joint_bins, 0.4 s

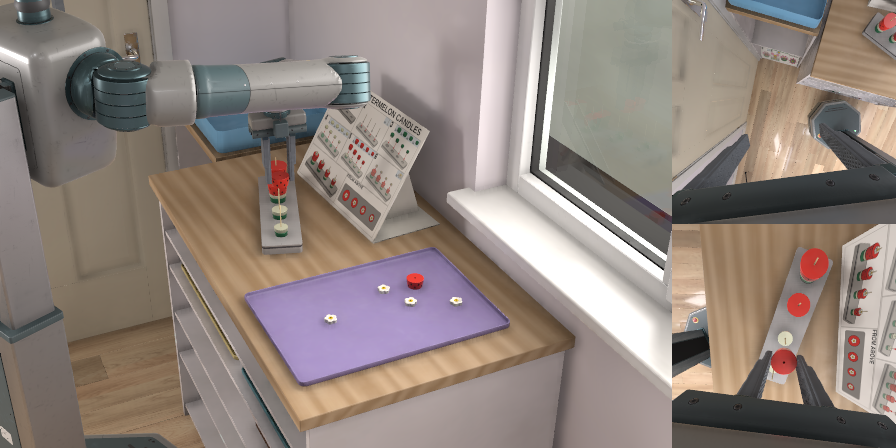R joints 85 28 -105 104 -99 74 17, 566 -104 148, 1 1 -100, 87 -49 0, 44. L joints 23 100 -7 117 106 -100 26, 385 546 435, 0 0 -100, 0 -100 0, 128. Torso joints 882. Base. Camera -868 -1659 1238, 63 60 -50, 69 -73 -1

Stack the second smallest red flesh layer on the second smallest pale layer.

123 118 128 115 126 126 136 76 128 128 128 128 128 128 128 255 128 128 128 128
